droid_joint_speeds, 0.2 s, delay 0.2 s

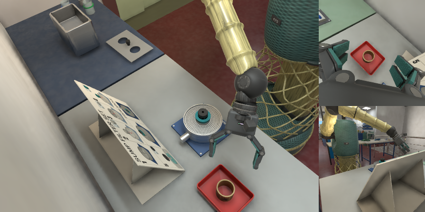R joints 116 -13 67 82 -100 -37 -118, 713 497 175, 46 52 -72, 75 -67 -1, 112. Torso joints 571. Camera 958 750 875, -14 -60 -79, -93 36 -11

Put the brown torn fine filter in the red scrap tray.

[0.02, 0.02, 0.00, 0.04, -0.03, 0.00, 0.04, 0.00, -0.001]
